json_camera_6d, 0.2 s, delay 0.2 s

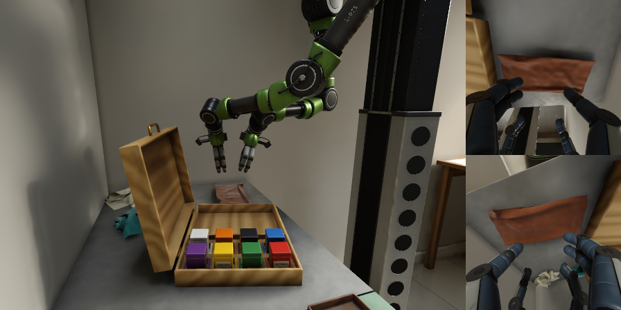R 39 44 1005, -30 95 13, 9 16 -98, 63, tips 0 -41 145, 12 40 146, -12 40 146. L -48 46 998, 15 97 19, -7 -18 98, 64, tips 0 41 145, 12 -39 146, -12 -40 147. Base. Camera 399, 0 -98 -22
{"right": {"position": [0.039, 0.044, 1.005], "rotation": [0.949, 0.283, 0.137, 0.093, 0.164, -0.982], "gripper": 0.063, "thumb": [0.000, -0.041, 0.145], "index": [0.012, 0.040, 0.146], "middle": [-0.012, 0.040, 0.146]}, "left": {"position": [-0.048, 0.046, 0.998], "rotation": [-0.987, 0.156, -0.041, -0.069, -0.184, 0.980], "gripper": 0.064, "thumb": [0.000, 0.041, 0.145], "index": [0.012, -0.039, 0.146], "middle": [-0.012, -0.040, 0.147]}, "base": [0.000, 0.000, 0.000]}

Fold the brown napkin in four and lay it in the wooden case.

{"right": {"position": [0.039, 0.079, 1.013], "rotation": [0.949, 0.282, 0.137, 0.093, 0.164, -0.982], "gripper": 0.064, "thumb": [0.000, -0.041, 0.145], "index": [0.012, 0.039, 0.146], "middle": [-0.012, 0.040, 0.146]}, "left": {"position": [-0.047, 0.080, 1.006], "rotation": [-0.987, 0.156, -0.041, -0.070, -0.184, 0.980], "gripper": 0.064, "thumb": [0.000, 0.040, 0.145], "index": [0.012, -0.039, 0.146], "middle": [-0.012, -0.040, 0.147]}, "base": [0.000, 0.000, 0.000]}
